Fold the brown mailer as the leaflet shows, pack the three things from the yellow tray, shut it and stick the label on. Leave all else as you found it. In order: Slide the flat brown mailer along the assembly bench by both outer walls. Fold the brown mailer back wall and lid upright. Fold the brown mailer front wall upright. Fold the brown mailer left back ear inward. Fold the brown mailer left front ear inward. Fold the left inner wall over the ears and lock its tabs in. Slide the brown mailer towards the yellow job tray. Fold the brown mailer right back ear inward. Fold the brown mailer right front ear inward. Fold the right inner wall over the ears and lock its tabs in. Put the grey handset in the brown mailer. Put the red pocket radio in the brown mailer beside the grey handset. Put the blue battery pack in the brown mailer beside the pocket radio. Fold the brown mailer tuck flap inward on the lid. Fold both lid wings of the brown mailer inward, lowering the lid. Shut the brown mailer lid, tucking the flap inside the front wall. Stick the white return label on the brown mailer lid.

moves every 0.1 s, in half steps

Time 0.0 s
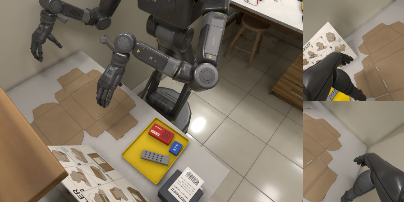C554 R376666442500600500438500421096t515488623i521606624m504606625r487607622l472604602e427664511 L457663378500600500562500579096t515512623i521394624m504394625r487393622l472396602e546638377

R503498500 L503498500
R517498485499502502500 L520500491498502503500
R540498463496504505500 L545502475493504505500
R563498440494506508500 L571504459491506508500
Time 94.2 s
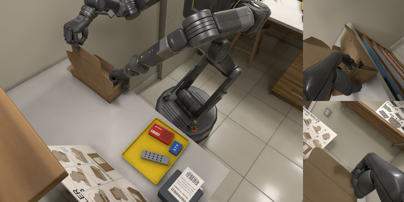C554 R418643421476585453461447425000t521544580i518546624m506544575r490540566l478539560e469656522 L458698416478595478577502436047t515484624i524421625m507422625r490460566l479461560e538598392

R466470453 L505506498
R472450460
R504446500i500502501
R539462544
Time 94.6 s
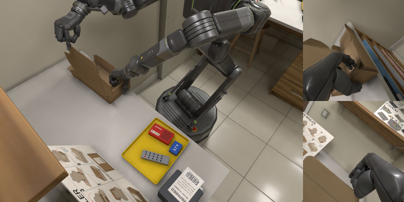C554 R415634416476585453461447424000t521544580i518546624m506544575r490540566l478539560e467648514 L458699416478595478577502436047t515484624i524423626m507422625r490460566l479461560e538598392

R553498569504500495500 L506502502498500499500
R550536566510500489500
R530574541516500480500
R511598517522500476500
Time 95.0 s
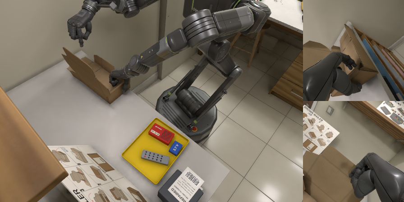C554 R423644428484590460456457421000t521544580i518547624m506544575r490540566l478539560e468654525 L458699416479595477577502436047t515484624i524423626m507422625r490460566l479461560e538598393

R500610506522500474500 Li500502499
R500610504522500474500
R501608509522502474500 Li500501499
R502604507522502476500 Li500501500
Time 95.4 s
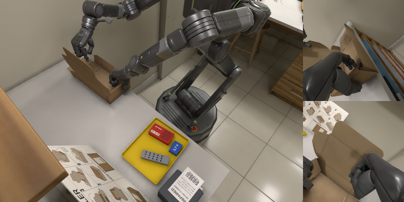C554 R423667430502597475450479416000t521544580i518547624m506544575r490540566l478539560e470657524 L458699416479595477577502436047t515484624i524423625m507422625r490460566l479461560e538598393

R502602505518500481500
R501594503513500488500
R501584503
R502578501
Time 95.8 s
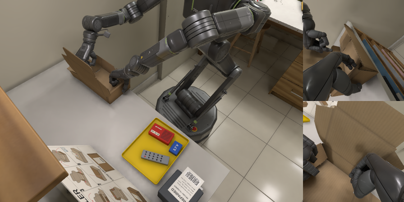C554 R423687431510598482449490415000t521544580i518547624m506544575r490540566l478539560e472661523 L458699416479595477577502436047t515484624i524423625m507422625r490460566l479461560e538598393

R503578499500500500500
R503574499
R503562499
R503546499 Li500500501
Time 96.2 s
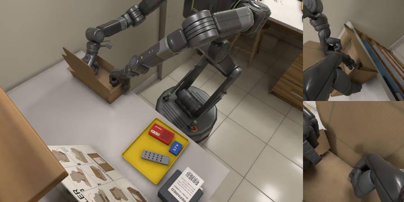C554 R423702431510598482449490415000t521544580i518547624m506544575r490540566l478539560e476666522 L458699416479595477577502436047t515484624i524423625m507422625r490460566l479461560e538598392

R501532498 Lt500499500
R503526499
R502516501i499501500 L504500501i501501500
R503516503i499503501
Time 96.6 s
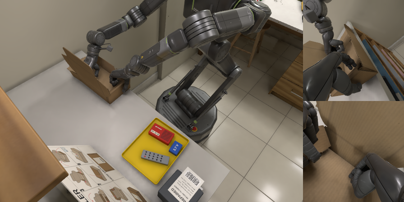C554 R423705430509598481449489415000t521544580i518545624m506544575r490540566l478539560e477667521 L458699416479595477577502436048t515484624i524422626m507422625r490460566l479461560e538598392

R503516503i499503501
Ri499503501 Li500502499
Ri499504501
Ri499505502
Ri499506502
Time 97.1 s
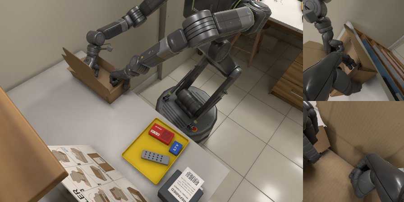C554 R423704430509598481449488415000t521544580i518545623m506544575r490540566l478539560e477667521 L458699416479595477577502436047t515484624i524422625m507422625r490460566l479461560e538598393

Ri499504501 Le504502495
Lt500500499i500502500e506508489
Ri499504502 Lt500500499e512518479
Ri499506502 Lt500499500e520534465
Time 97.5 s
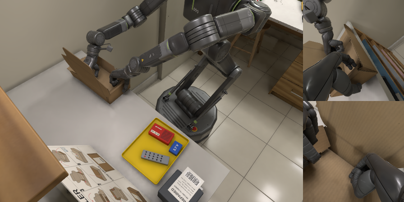C554 R423704430509598481449488415000t521544580i518545623m506544575r490540566l478539560e477667521 L458699416479595477577502436048t515485624i524422625m507422625r490460566l479461560e539600390

Ri498507503 Lt500500501e527548457
Ri499506502 Le531554456
Ri499507502 Lt500499500e532564459
Ri499506502 L500498500e532568465
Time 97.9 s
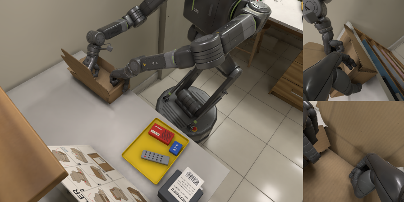C554 R423704430509598481449488415000t521544580i518546623m506544575r490540566l478539560e477667521 L458699416479595477577502436048t515485625i524423625m507422625r490460566l479461560e545611382

Ri498507503 Le529572473
Ri499506502 L500498500e529572479
Le526572486
Ri498509502 Le526576493
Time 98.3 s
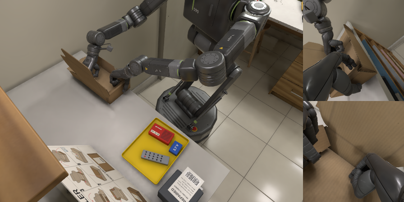C554 R423705430509598481449489415000t521544580i518545623m506544575r490540566l478539560e477667521 L458699416479595477577502436047t515485624i524423625m507422625r490460566l479461560e551626377

Ri498508502 Li500501501e524574498
Le521574506
Ri498509502 Le519574511
Le519574518
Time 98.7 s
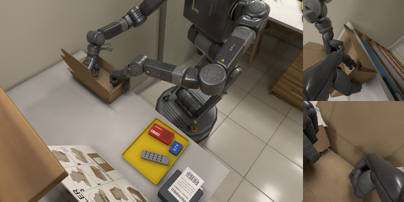C554 R423705430509598481449489415000t521544580i518545623m506544575r490540566l478539560e477667521 L458699416479595477577502436047t515485624i524423626m507422625r490460566l479461560e555641378

L500500500e514574525
Ri498510503 Li500501499e512570530
Le509556529
L500500500
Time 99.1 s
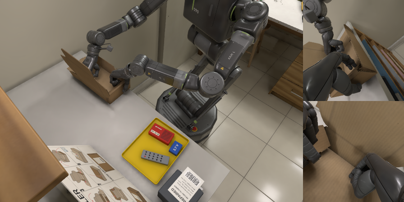C554 R423704430509598481449489415000t521544580i518546624m506544575r490540566l478539560e477667521 L458699416479595477577502436047t515485624i524423625m507422625r490460566l479461560e558656383

Ri498511503
Ri498512503
Li501500500
Lt500498500m500501500
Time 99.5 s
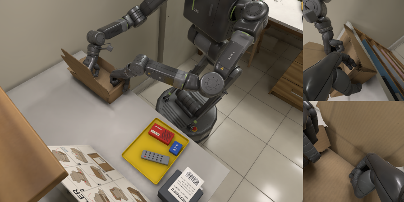C554 R423704430509598481449489415000t521544580i517546624m506544575r490540566l478539560e477667521 L459699416479595477577502436047t515484624i524422625m507422625r490460566l479461560e558656384

Ri498512503 L501500496t500495500m500505500
Ri498513503 L504500495t500499500i499500500
L505500493t500501500m500505500
L505500493499502497500t500498500i499502500m500501500
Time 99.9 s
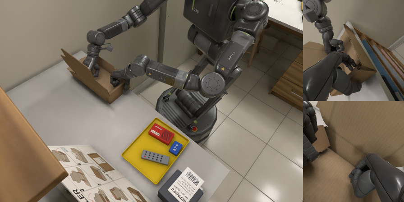C554 R423704430509598481449489415000t521544580i517546624m506544575r490540566l478539560e477667521 L459699415479595477576502436045t515483624i523421625m507425626r490460566l479461560e559656383

Ri498514503 L505500491t500492499i500504500m500503499r500499499l500500499
L505502491r500499498l500499498
Ri497514503 L506502489t500493499i500505500m500504499
L506502489m500505499r500500498
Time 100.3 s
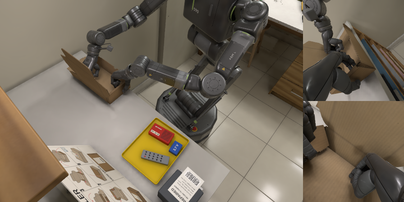C554 R423704430509598481449489415000t521544580i517546624m506544575r490540566l478539560e477667521 L460699414479595477576501435037t515476624i524422626m507425625r490459564l478460558e560656382

Ri497515504 L506502489498502499500t500497500i500505499l501500499
L509502488
hold
hold
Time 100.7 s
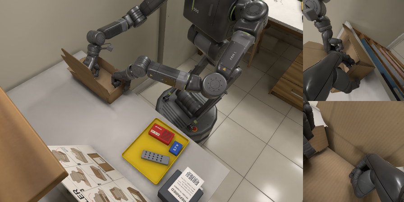C554 R423704430509598481449489415000t521544580i517547624m506544575r490540566l478539560e477667521 L461699414479595476575500434034t515473624i524422625m507425626r490459563l479460557e560656382

Ri497515503 Li499505500
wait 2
R501500498500500500500 L501500498500500500500
hold
R499500497i498513503
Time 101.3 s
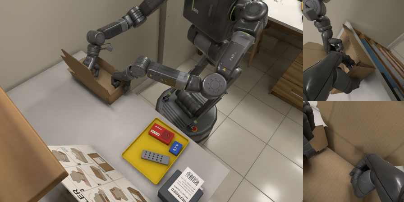C554 R423704430509598481449488415000t521544580i516554626m506544575r490540566l478539560e477668521 L460699413479595477575501434033t515474624i523425625m507427625r490460563l479460557e561656382

Lt501495499i500505499m500505499
Ri498509502 Lt501494499i500506499m500506499r500500499l500500499
R503506503i499503500 L504500500t501493498
R502518505503500499500i499500500 L505500498501500498500t501492498i500506499m500506499
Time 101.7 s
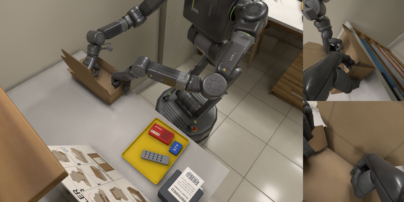C554 R423704429509598480449488415000t521544580i515559627m506544575r490540566l478539560e477667521 L461699413479595476575500434030t515473623i524426625m507429625r490460562l479460556e561656382

R502524507504500500500i500499500 L508502496506500502500t501490498m500507499r500499499
R503524510i500498500 L508500495512500513500i499507499m499508498l500500499
R503524510i500498499 L510500495518500521500t501490498i499508499m499509497r500499499
Ri500497499 L508500495521500523500t502489497i499510498m499511496
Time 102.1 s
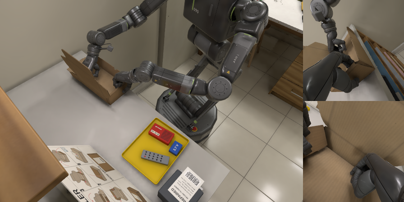C554 R423704429508598480449487415000t521544580i516558627m506544575r490540566l478539560e477668521 L462699413471594484575511435027t514470623i523427625m506429626r490459561l479460555e566658380

Ri500495499 L508500495523500524500t502489497r500500499
Ri501493499 L509502493523500525500t503488496i499510498m500511497l500499499
Ri501493498 L508502495521500525500t503487496m500511497
Ri501492498 L508502495521500525500t503486496i499510498m500512496r500500499
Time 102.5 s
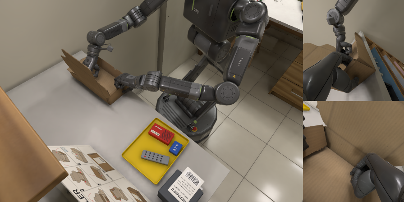C554 R423704429508598480449487415000t521544580i516555626m506544575r490540566l478539560e477668521 L462699412453589500570536438023t514468622i523429625m506430626r490458560l478459555e575664379

Ri501491498 L507500494518498520500t504486496i499511498m500513495
L504500495510498512500t504485496m499514495l501500499
Ri501494498 Lt504485495i499512497m499516494r499500499
Ri502490497 Lt504484494
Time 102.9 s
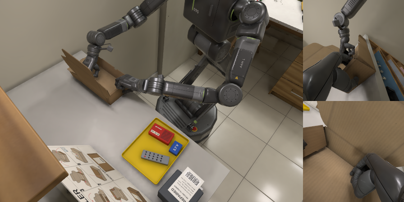C554 R423704429508598480449487415000t521544580i516556627m506544575r490540566l478539560e477668521 L462699412447585505567545441021t514466622i524430625m506430626r490458559l479459554e579666380

Ri502488496
Ri502487496 Lt505482494i498513497m499517493r500499499l500500499
Ri502486496 L500498500498500495500
Ri502487495 L499500504487500482500t505480492i498514496m499518492r500499498
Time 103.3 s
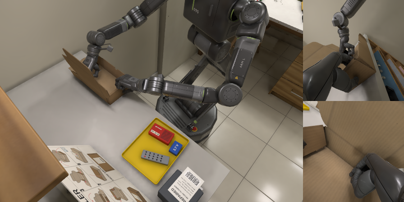C554 R423704429508598480449487415000t521544580i518549625m506544575r490540566l478539560e477668521 L463699412450586503568542440021t514466622i524431625m507431626r490458558l478459553e578666380

L496502505477500475500
L494504504473500471500t506477491i498514496m499518492l500499499
Ri500494498 L496506505473498469500t506476490
Ri500497499 L497508503474498467500t506473489m499516494r500500499
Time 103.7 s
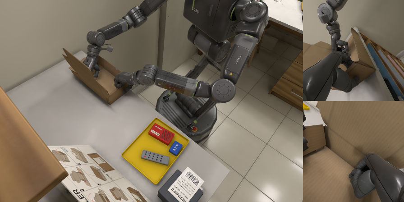C554 R423705429508598481449487415000t521544580i518546624m506544575r490540566l478539560e477668521 L462698412468594487574517435020t515468623i523433624m506434624r490457557l478459552e569660379

Ri501494498 L497510501478498473500t505471487
Ri501495498 L500512500485500484500
Lt505469485l500500499
Ri500495498 L503514497498498495500
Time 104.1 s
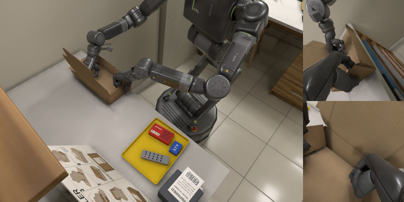C554 R423704430508598481449488415000t521544580i518546624m506544575r490540566l478539560e477667521 L462698413475595479575506434019t516469624i522435624m506435623r490457557l478459551e563657380

hold
Ri500496498
L503512497t502482494i500506499m500508498
L501510498496500494500t500498500i500501500m500501500
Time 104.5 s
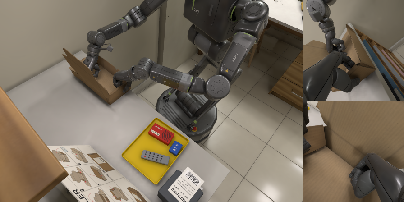C554 R423704429508598481449488415000t521544580i517547624m506544575r490540566l478539560e477667521 L462698412475595480575505434020t516469624i523434624m506435623r490458557l478459551e563657380

L497508501495500492500t500501500i500499500m500499500
Ri500497499 L497508503495500492500t500501500i500499500m500498500
L497506503t500501499i500499500m500498500
Ri500497499 L499506502
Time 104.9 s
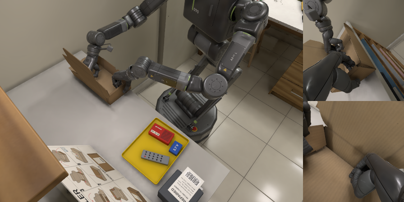C554 R423704429509598481449488415000t521544580i517546624m506544575r490540566l478539560e477667521 L461699413479595477575501434026t516473624i523431624m506432623r490458557l478459551e561656381

Ri500496499 L499506502499500497500
Ri500496498
Ri500497499 Lt500499500i501498501m500498501r500502509l501502508
Lt500494499i501500501m500500501r500502508l501502507
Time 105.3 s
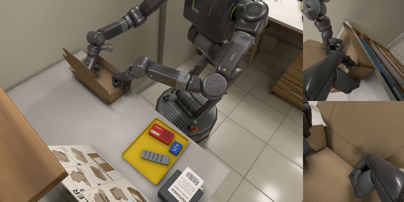C554 R423705429509598481449488415000t521544580i518546624m506544575r490540566l478539560e477668521 L461699413480595477575500434028t516473624i523429625m506431624r490459561l478460555e561656382

Ri500496499 Lt501488498i500504500m500503500r500501503l501501503
Ri500498499 Lt501485496i499508498m500507498r500500497l501499498
Ri500498499 Lt502475492i498513497m500511496r500500497
L502500501t503469487i498516495m499514494r500499497l500499498
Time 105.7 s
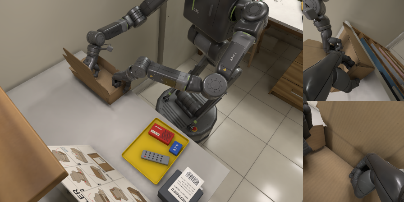C554 R423704429509598481449488415000t521544580i517546624m506544575r490540566l478539560e477667521 L461699412480595476575500434021t515469623i523433624m506434624r490459560l479460555e561656382

Ri500497499 Lr500499497l500500498
Ri500496499 Lt504469486i499515495m499515494l500500498
Ri500497499 Lt504470487r500499498l500499498
Ri499499499 Li499516495r500499498l500499498
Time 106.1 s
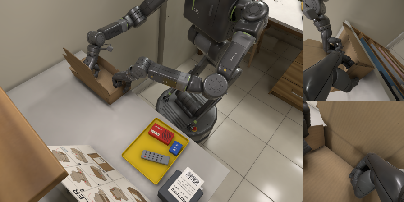C554 R423704429509598481449488415000t521544580i517546624m506544575r490540566l478539560e477667521 L462700412480595477575500434018t515467623i523434624m506435624r490458557l478459552e561656381

hold
Ri499500500
Ri500498499
Ri500499500
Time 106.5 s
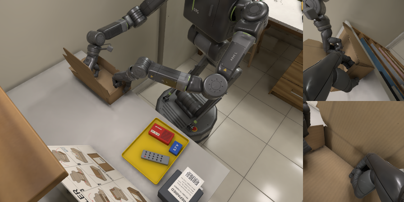C554 R423704429509598481449488415000t521544580i517546624m506544575r490540566l478539560e477667521 L462700412480595477575500434018t515468623i523434624m506435624r490457556l478459551e561656381

Ri499500500 L500498500507500509500
L503496499518500521500
Ri499501500 L505496498522500527500
L506498496524500528500
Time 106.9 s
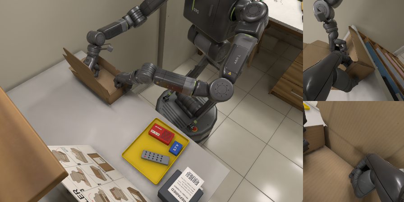C554 R423705430509598481449488415000t521544580i517546624m506544575r490540566l478539560e477667521 L462699412467594488574518435017t515467623i523435624m506435624r490457556l478459551e568660380

L506498496524500528500
L506498496526500529500
L506500496524500528500
Ri499502501 L506500496524500528500
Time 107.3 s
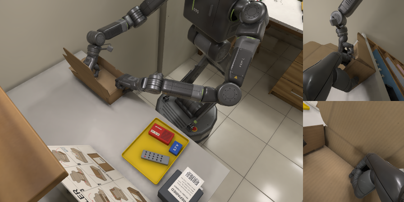C554 R423705430509598481449488415000t521544580i517546624m506544575r490540566l478539560e477668521 L463699412451587502569540439016t514466623i523435624m506435625r490457557l478459551e577665379

L504500495516500519500t506472488m500516492e526514503
hold
Ri499502501 L500496500503498503500t507475489m499518490
hold
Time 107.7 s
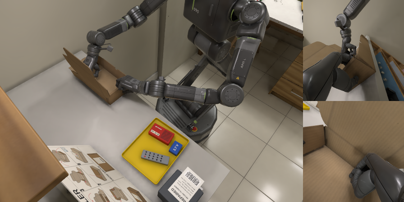C554 R423704430509598481449488415000t521544580i517547624m506544575r490540566l478539560e477667521 L463699411444583507566549443016t514464622i524434625m506433625r490457556l478459551e580667380

hold
Ri499502501
hold
hold
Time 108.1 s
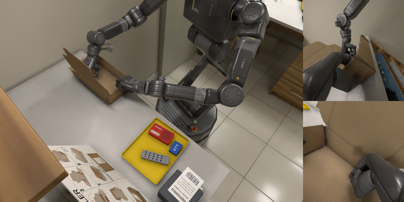C554 R423704430509598481449488415000t521544580i517547624m506544575r490540566l478539560e477667521 L463699411444583507566549443016t514464622i524434625m506433625r490457556l478459551e580667380

Ri499503501 L497496501497500497500
L497496503492500488500
L497496503487500484500t507476490i497516494m500519490
L497498503487500484500
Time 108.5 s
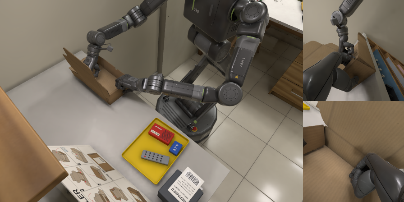C554 R423704430509598481449488415000t521544580i517547624m506544575r490540566l478539560e477667521 L463699411451587501569539440015t515465622i523435624m507434624r490457556l478459551e577664378

Ri499503501 L497500503487500484500
L497502503485500482500
L499504504485500482500t506474489i499514495m498517492
L499504504485500482500
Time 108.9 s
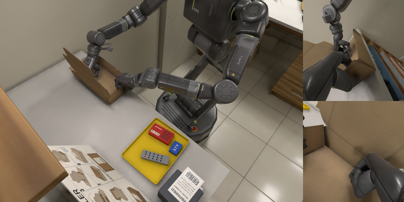C554 R423704430509598481449488415000t521544580i517547624m506544575r490540566l478539560e477667521 L462699412462592492573524436015t516466623i523436624m507436623r490457556l478459551e572660378

Ri498504501 L499506504485498482500
L499506504485498482500
L499508502485500482500t506472487i498512496m499513493
L499510502485500482500
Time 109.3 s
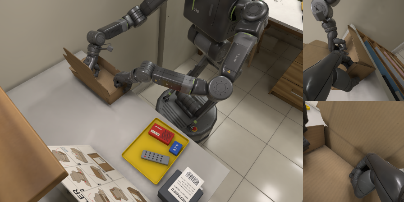C554 R423704430509598481449488415000t521544580i517547624m506544575r490540566l478539560e477667521 L462699412473595482575509435014t516467623i523438623m506438622r490457556l478459551e566657379

L500510500490500488500
Lt505471487i499510497m500512495
L503508499
hold
L503510499500500496500t504472487i499509498m500511496
Ri498505501 L501508498502500488500t504474489i499508499m499510497
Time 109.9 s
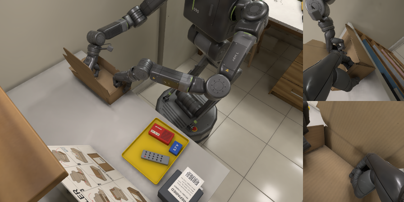C554 R423704430509598481449488415000t521544580i517547624m506544575r490540566l478539560e477667521 L462699412476595480575505434014t517467624i522438623m506438622r490457556l478459551e563655380

L501506498507500481500t503475490i499507499m499509497
L501506498506500483500t503477491i500506499m500508498
Lt503479492m500507498
Lt503480493i500505499
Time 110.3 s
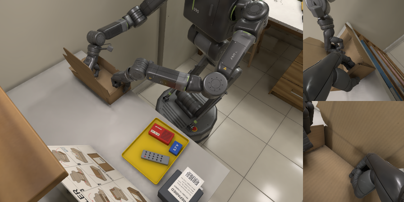C554 R423705430509598481449488415000t521544580i517547624m506544575r490540566l478539560e477667521 L462698412484597483575501434015t517468624i523437624m506438622r490457556l478459551e560654381

L502508501t502481493m500506498
Lt502482493
Li499504499
Lt501481493i499505499
L503512499t501480492i499506498
Ri498506502 L501518498t502479492m500507498
L500522496
